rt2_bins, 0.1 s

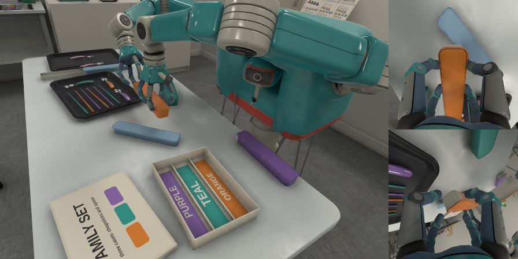R 407 -280 104, 1 69 -72, -2 72 69, 60, tips 0 -37 123, 36 0 123, 0 36 123, -36 0 123. L 407 -115 98, -1 0 -100, 71 70 -1, 57, tips 0 35 123, 36 0 122, 0 -35 122, -36 0 122. Base. Camera 663 497 455, -45 -68 -57, -85 52 6

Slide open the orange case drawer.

0 128 129 124 128 128 128 134 128 128 128 128 128 128 128 128 128 128 128 128 128 128 128 128 128 128 169 128 128 128 128 128 128 128 128 128 128 128 128 128 128 128
